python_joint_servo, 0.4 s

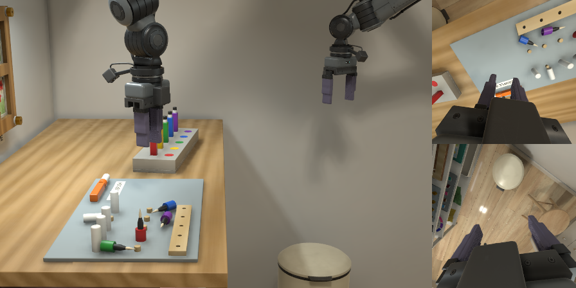R joints -58 12 -3 122 -8 -64 29, 80 -250 139, 0 0 -100, -17 -99 0, 94. L joints 4 86 -77 108 -19 -21 -75, 127 479 140, -1 0 -100, -16 99 0, 32. Torso joints 696. Base. Camera -761 1309 437, 63 -74 -25, -76 -65 0
right.servo_j([-1.006, 0.209, -0.059, 2.135, -0.145, -1.109, 0.510])
right.gripper.move(0.094)
left.servo_j([0.077, 1.497, -1.351, 1.877, -0.326, -0.368, -1.307])
left.gripper.move(0.032)
torso.move(0.696)
base.move(0.000, 0.000, 0.000)

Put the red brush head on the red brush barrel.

right.servo_j([-1.007, 0.210, -0.060, 2.136, -0.143, -1.109, 0.510])
left.servo_j([-0.056, 1.539, -1.443, 1.710, -0.081, -0.170, -1.111])
